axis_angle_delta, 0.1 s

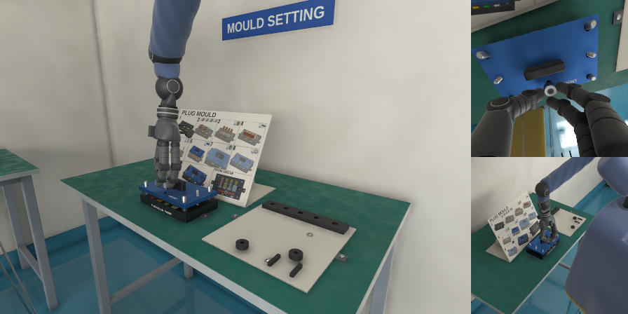R 589 -115 873, -17 -11 -98, 1 -99 11, 9, tips 0 -19 175, 15 20 179, -15 5 175. Base. Camera 378 -854 1136, 51 82 -26, 85 -53 -1

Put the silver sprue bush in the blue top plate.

position: 0.0 0.0 -0.6; rotation: -0.66 -0.26 0.70 0.1; gripper: 0.0; thumb: 0.0 0.5 -0.2; index: 0.0 -0.8 -0.3; middle: 0.0 0.0 0.0
base: 0.0 0.0 0.0
